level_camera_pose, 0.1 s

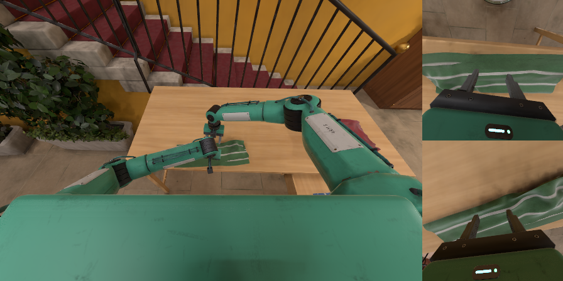R 15 729 459, -2 99 -15, 99 0 -13, 63. L -3 729 347, 4 97 23, -99 0 14, 64. Base. Head 0 57. Camera 1606, 0 84 54, 100 0 0
R504682365498599485599500487063 L499682337504597523401500514064 B500500500 E500500

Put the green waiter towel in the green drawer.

R502684365500599485600500500062 L501684337500597524400500500064
